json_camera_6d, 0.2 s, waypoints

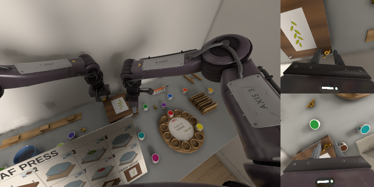R -34 84 639, 0 68 73, 3 73 -68, 42. L -230 37 681, -3 55 83, -98 13 -12, 42. Base. Camera 601, 0 -68 -74
{"right": {"position": [-0.034, 0.084, 0.639], "rotation": [0.999, -0.026, 0.023, 0.035, 0.734, -0.678], "gripper": 0.042}, "left": {"position": [-0.230, 0.037, 0.681], "rotation": [0.179, 0.822, -0.540, -0.983, 0.133, -0.124], "gripper": 0.042}, "base": [0.000, 0.000, 0.000]}

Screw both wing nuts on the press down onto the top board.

{"right": {"position": [-0.033, 0.084, 0.640], "rotation": [0.862, -0.369, 0.348, 0.507, 0.634, -0.583], "gripper": 0.042}, "left": {"position": [-0.227, 0.036, 0.683], "rotation": [0.621, 0.668, -0.409, -0.777, 0.460, -0.429], "gripper": 0.042}, "base": [0.000, 0.000, -0.001]}
